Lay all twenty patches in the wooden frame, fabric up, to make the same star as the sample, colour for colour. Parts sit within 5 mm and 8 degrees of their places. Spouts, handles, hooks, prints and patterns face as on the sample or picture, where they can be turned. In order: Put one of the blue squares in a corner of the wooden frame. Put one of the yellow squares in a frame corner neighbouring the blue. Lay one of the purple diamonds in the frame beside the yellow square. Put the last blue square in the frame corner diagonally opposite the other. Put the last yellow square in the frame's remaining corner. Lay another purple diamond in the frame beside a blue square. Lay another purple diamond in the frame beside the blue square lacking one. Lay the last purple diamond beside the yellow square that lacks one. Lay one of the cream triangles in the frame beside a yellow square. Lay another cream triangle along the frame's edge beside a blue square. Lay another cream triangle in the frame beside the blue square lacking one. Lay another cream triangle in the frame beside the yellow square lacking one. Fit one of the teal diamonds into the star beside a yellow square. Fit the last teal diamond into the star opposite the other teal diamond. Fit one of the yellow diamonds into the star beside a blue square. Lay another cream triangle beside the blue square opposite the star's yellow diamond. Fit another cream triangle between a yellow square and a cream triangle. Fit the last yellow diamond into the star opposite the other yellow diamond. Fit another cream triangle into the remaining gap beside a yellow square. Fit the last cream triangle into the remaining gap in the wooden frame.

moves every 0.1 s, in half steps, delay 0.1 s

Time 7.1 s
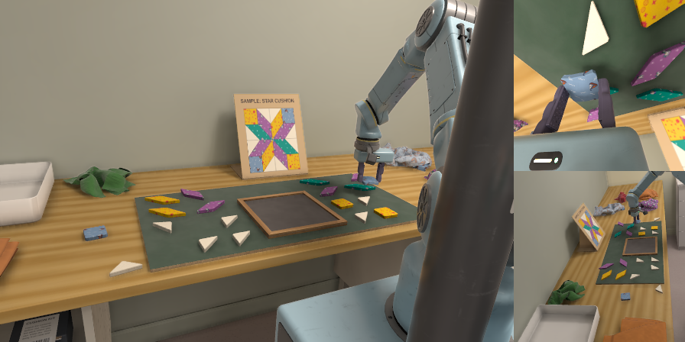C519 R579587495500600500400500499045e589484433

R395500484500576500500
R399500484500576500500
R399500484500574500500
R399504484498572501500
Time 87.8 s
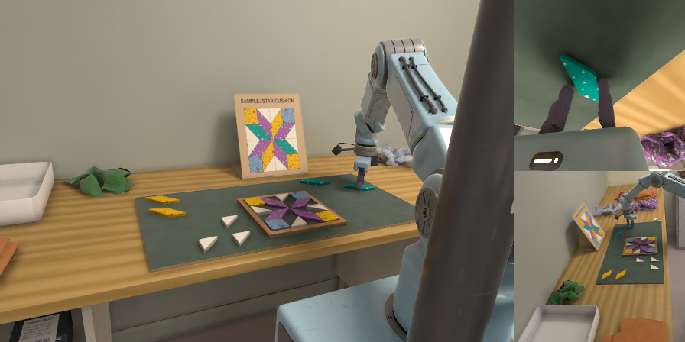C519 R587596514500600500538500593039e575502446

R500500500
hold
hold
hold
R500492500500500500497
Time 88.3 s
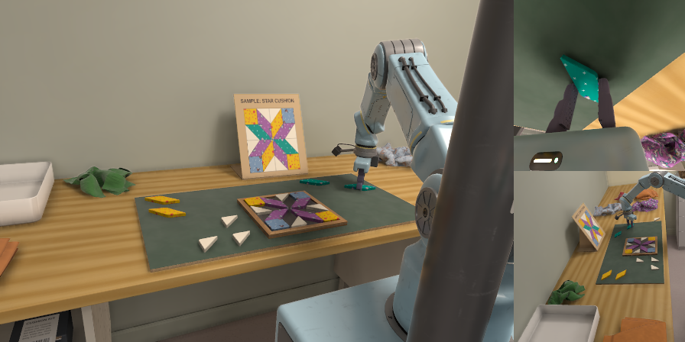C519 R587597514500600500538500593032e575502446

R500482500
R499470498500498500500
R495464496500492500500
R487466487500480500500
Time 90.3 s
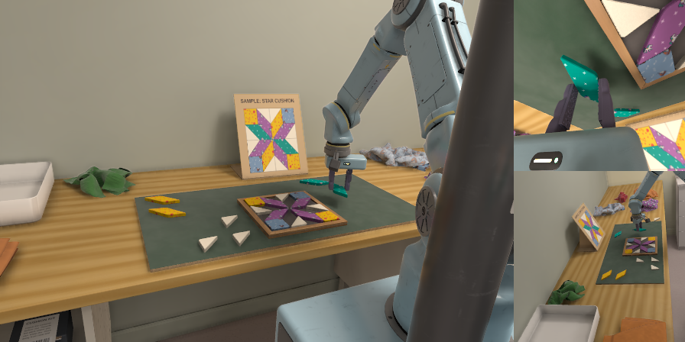C519 R556587477500600500400500497032e576475427

R461500452498428501500
R458500452498426501500
R458500452500426500500
R460504455500428500500
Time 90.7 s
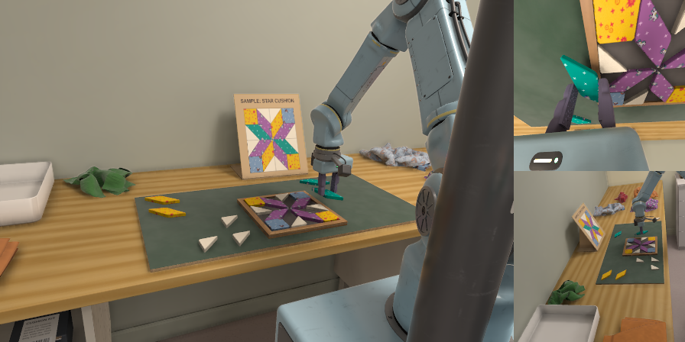C519 R547587467500600499417500444032e575473424

R463506458500434500500
R472512466500448500500e498504504
R479514476500464500500
R490516487498480501500
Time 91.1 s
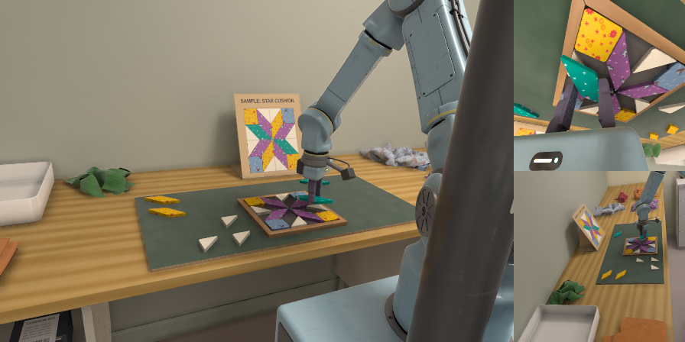C519 R539588457501600500454500411032e574472424

R495514496
R500510500
R500506500
hold
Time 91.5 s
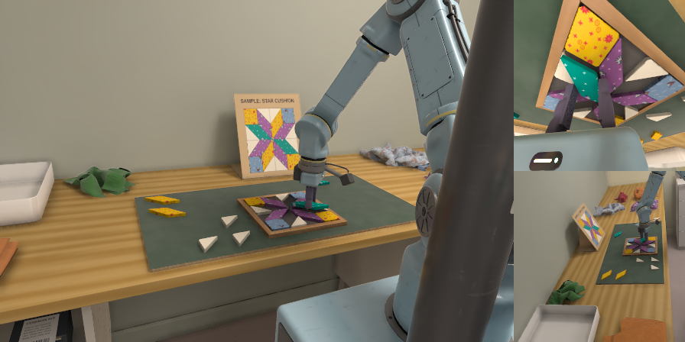C519 R537591456500600499462499408032e573474426

R500502500
hold
hold
R500502500
R499504498500498500500
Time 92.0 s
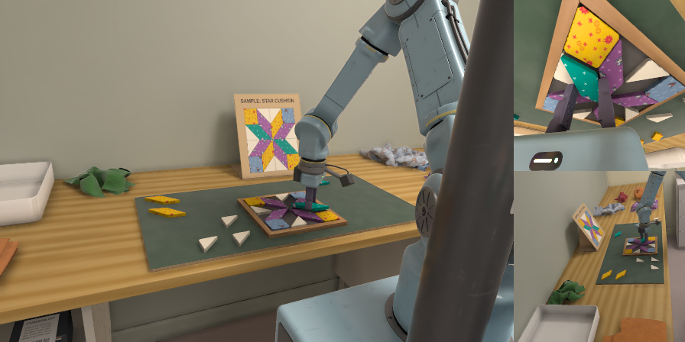C519 R537592456500600499462499408032e573474426

R499508498
R500510500
R500508500
R500504500502500499510
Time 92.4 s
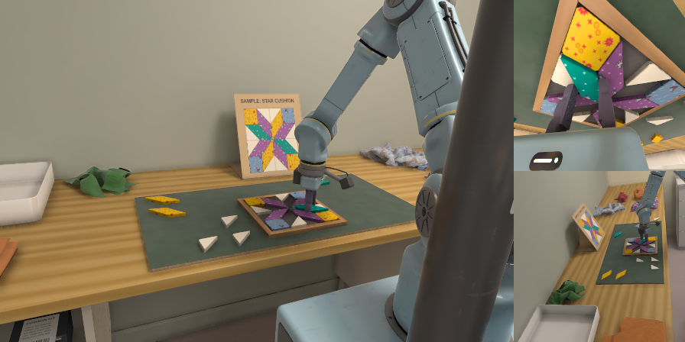C519 R537594456500600499463499407032e572475427

R500502500502500499503
R500500500
R502494499
R502488499500500500504
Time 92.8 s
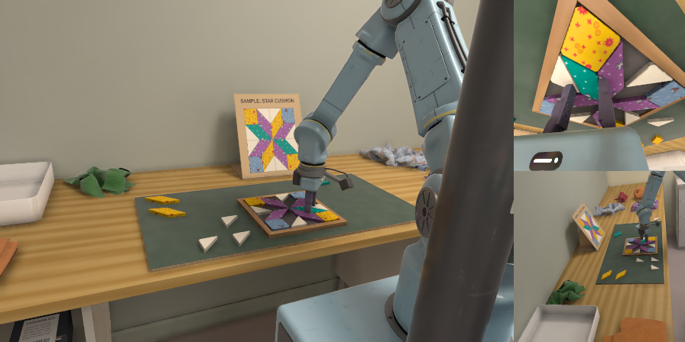C519 R537594456501600500463500407035e571475427

R501482502
R502478509
R505478529
R512482552
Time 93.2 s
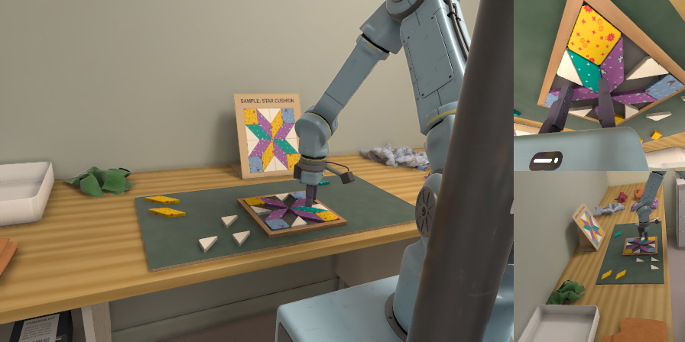C519 R538590457501600500463500407039e573473425

R518490577498498501500
R520496595498496501500
R523500603500496500500
R523500603
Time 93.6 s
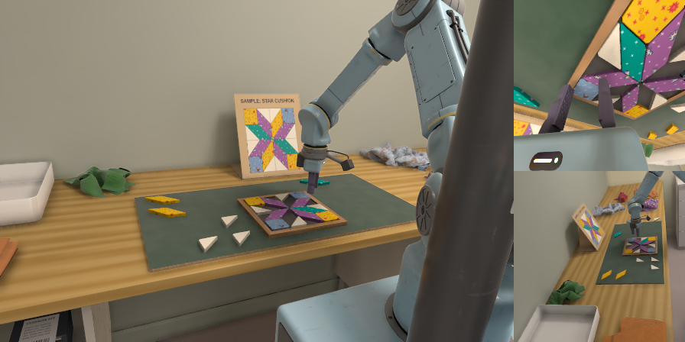C519 R541588475500600499464499407039e578479430

R524500605500498500500
R526502606500496500500
R524504600
R520506593503496500500
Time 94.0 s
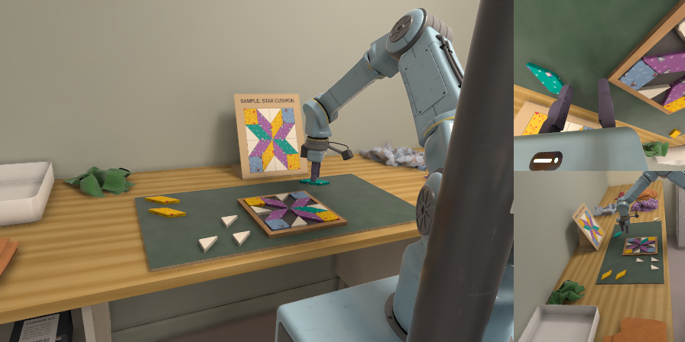C519 R547588498500600498467499406039e580491439

R515512576
R510518553
R505518529
R503514510
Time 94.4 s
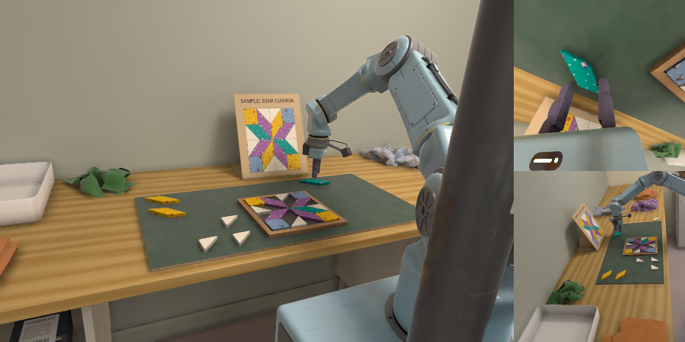C519 R550591513500600499468499405039e579503446

R501510502
R500506500
hold
hold
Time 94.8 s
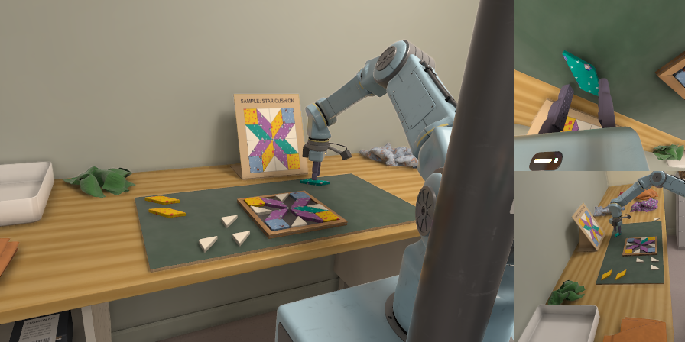C519 R550593513500600500468500405039e578505447

R498506501e505508504
R500514503500498500500
R501518502
R498516501
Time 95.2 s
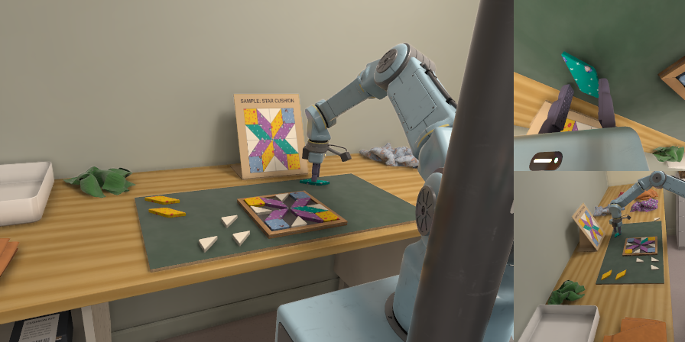C519 R550595514500600499469499405039e579506447

R498512501
R501506502500500500491
hold
hold
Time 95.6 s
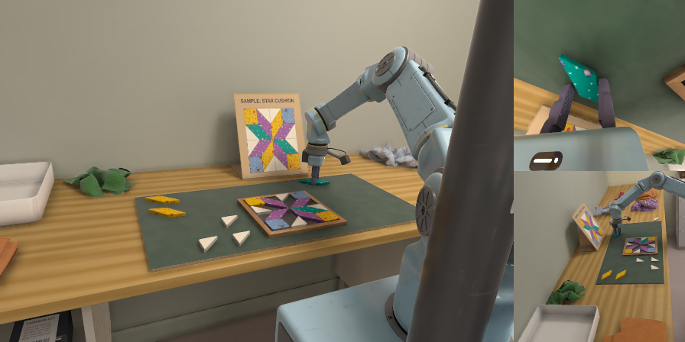C519 R550597514500600499469499405034e579508448

R500502500500500500497
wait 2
R500500500
R500492500
R499482498
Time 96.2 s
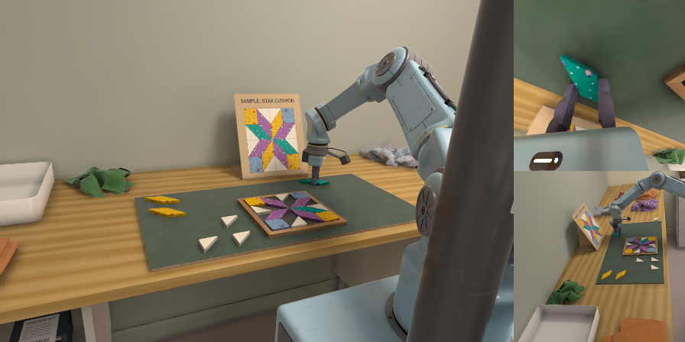C519 R550597514500600499469499405032e579508448

R498470497
R494464492
R481466472
R464472449500502500500
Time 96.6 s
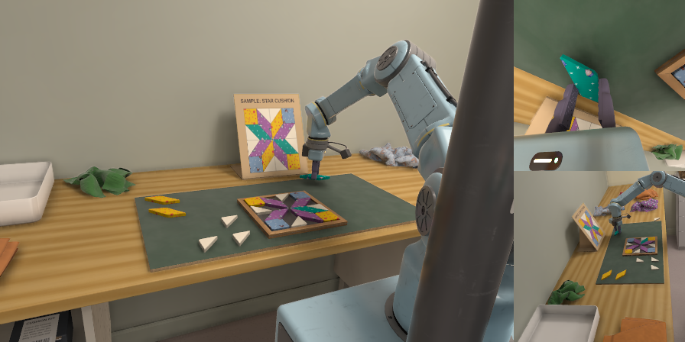C519 R549591513500600500469500405032e579504446

R447482424
R436494410499504498500
R429498401e475450471
R428500399498504501500e473454471
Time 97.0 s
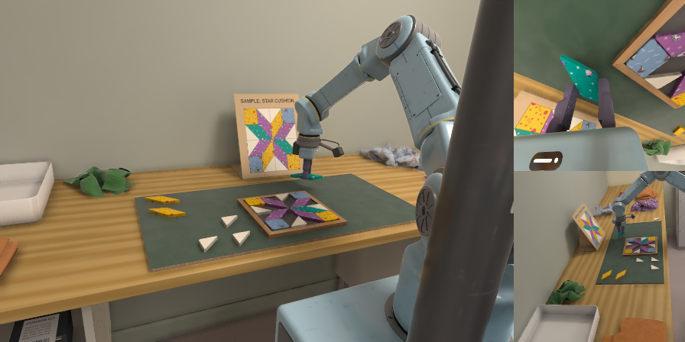C519 R539587498500600500467500406032e575492440

R434500400498504501500e464458469
R430500398500504500500e456460468
R432504404500504500500
R434508407
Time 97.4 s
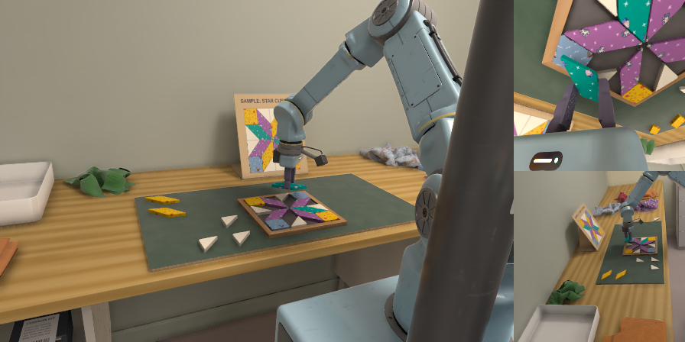C519 R524587475500600500464500407032e568482433

R449512426500502500500
R467514450500502500500
R482516473
R493514490
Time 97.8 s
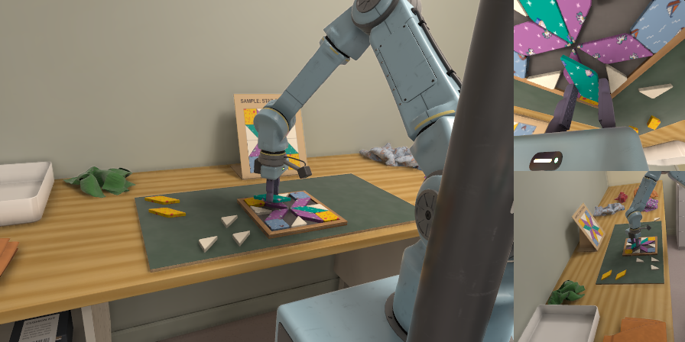C519 R512589459500600500462500407032e558478429

R499510498
R500506500
hold
hold
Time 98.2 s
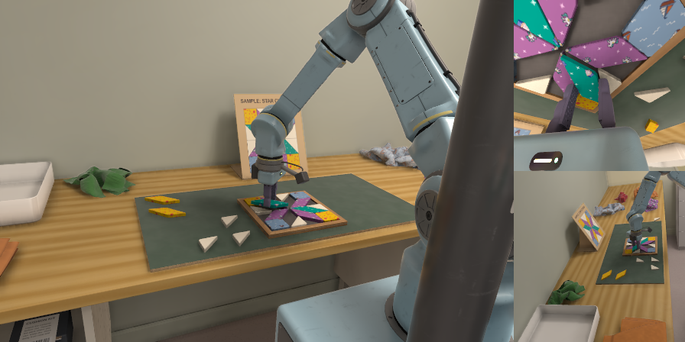C519 R511592458500600500462500407032e556479429

hold
R501502502
R501506502500502500500
R498510501
R498510501
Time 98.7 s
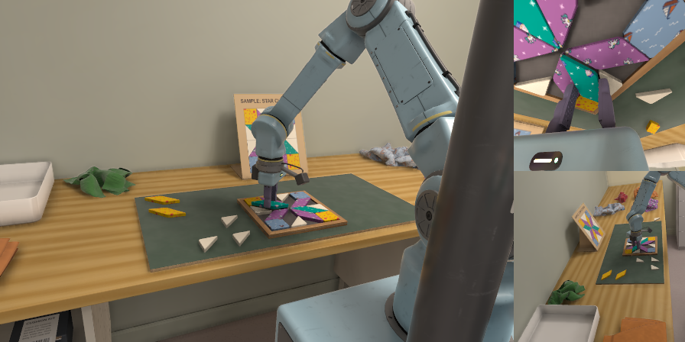C519 R511593458500600500462500408032e556480430

R500508500
R502504499500500500510
R499502498500500500503
R500500500
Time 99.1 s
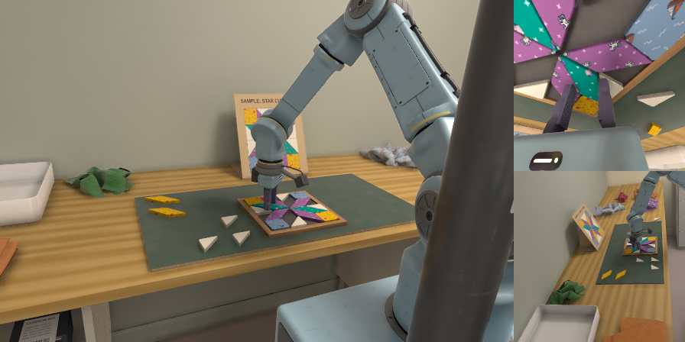C519 R511594458500600500462500408040e556481430

R500494500
R499488498500500500503
R496480498
R491476502
